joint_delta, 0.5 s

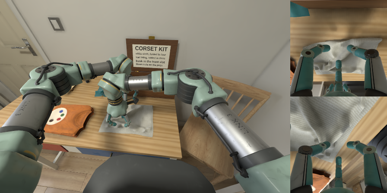R joints 93 -13 -98 79 -116 99 61, 419 170 75, 0 0 -100, -100 0 0, 50, tips 0 -33 146, 28 17 146, -28 17 147. L joints 91 28 -96 78 -119 101 -42, 584 169 74, 0 -1 -100, 50 -87 0, 51, tips 0 34 147, 29 -17 147, -29 -16 147. Torso joints 313. Base. Camera 109 11 553, 73 8 -68, 11 -99 0

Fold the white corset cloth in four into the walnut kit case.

R443492466480470457515499t500499500i500500500m500500500 L442499496492481444523499t500500500i500500500m500500500
